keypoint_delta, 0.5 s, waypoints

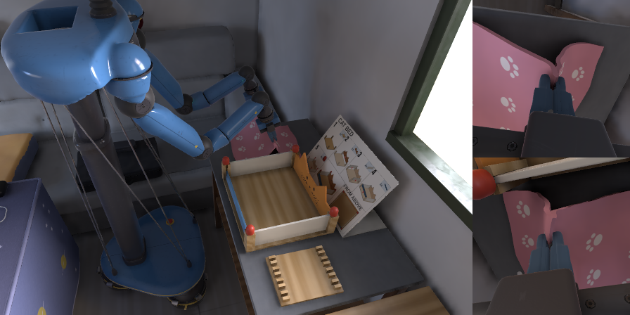R 169 944 1187, 31 95 7, -92 32 -22, 5. L 118 944 1410, 32 94 7, 92 -33 21, 5. Base. Camera 1082, 0 67 75, 100 0 0

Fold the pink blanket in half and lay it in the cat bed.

R464387492558460512572469516 L465388493558461513572469516 B500500500
